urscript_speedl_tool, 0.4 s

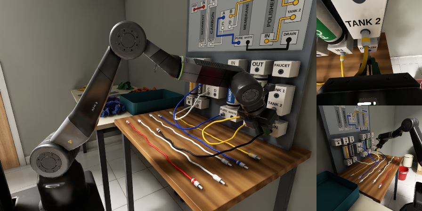R 383 280 598, 55 77 32, 50 0 -87, 12. Base. Camera 1171, 0 29 96, 100 1 0

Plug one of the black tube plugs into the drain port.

speedl(in_tool([0.007, 0.001, 0.006, 0.00, 0.00, 0.00]), a=5)
rq_move(255)
set_base([0.000, 0.000, 0.000])
